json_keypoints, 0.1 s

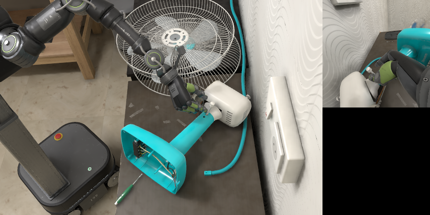R 391 -653 146, 59 -51 -63, -73 -66 -15, 20, tips 16 26 113, 18 75 113, 6 50 71, -12 46 63, -26 44 58. Camera -128 -1172 1102, 34 51 -79, 72 -69 -13
{"arm": {"points": [320.3, -591.8, 221.4, 405.2, -639.7, 148.6, 376.2, -666.0, 142.8], "thumb": [16.3, 26.4, 113.4], "index": [17.5, 74.5, 113.3], "middle": [6.3, 49.8, 70.6], "ring": [-12.0, 46.4, 63.4], "little": [-25.8, 43.7, 57.9]}}

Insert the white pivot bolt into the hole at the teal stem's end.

{"arm": {"points": [335.3, -602.8, 237.5, 407.9, -641.6, 147.8, 378.1, -668.3, 144.3], "thumb": [16.2, 25.6, 113.8], "index": [18.0, 74.9, 113.7], "middle": [6.3, 50.0, 70.2], "ring": [-11.9, 46.4, 64.1], "little": [-25.8, 43.6, 57.7]}}
